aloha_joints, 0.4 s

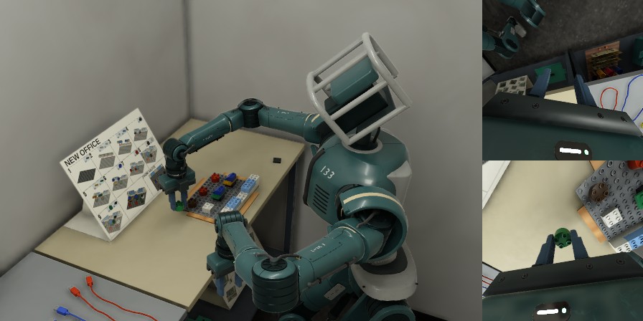R joints 85 40 -93 80 -93 83 -86, 539 -234 82, 0 0 -100, -80 -60 0, 31. L joints 102 46 -111 123 -90 75 22, 366 161 107, 0 0 -100, 81 58 0, 46. Torso joints 378. Base. Camera 350 1147 1103, -1 -85 -52, -100 1 1
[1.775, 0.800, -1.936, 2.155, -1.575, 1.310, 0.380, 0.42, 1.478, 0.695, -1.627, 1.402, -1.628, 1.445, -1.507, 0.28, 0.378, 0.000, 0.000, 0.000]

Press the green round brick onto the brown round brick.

[1.775, 0.800, -1.936, 2.155, -1.576, 1.310, 0.380, 0.42, 1.450, 0.914, -1.630, 1.504, -1.640, 1.414, -1.787, 0.01, 0.378, 0.000, 0.000, 0.000]
